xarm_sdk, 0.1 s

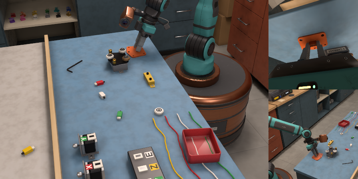R 560 -50 23, 33 -24 -92, 60 80 1, 23. Camera 1588 763 698, -64 -52 -57, -62 78 -2
arm.set_servo_cartesian([560.1, -50.5, 22.6, 179.6, 23.8, 143.0])
arm.set_gripper_position(177)

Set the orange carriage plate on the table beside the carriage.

arm.set_servo_cartesian([560.1, -50.1, 22.4, 179.5, 23.3, 143.0])
arm.set_gripper_position(324)
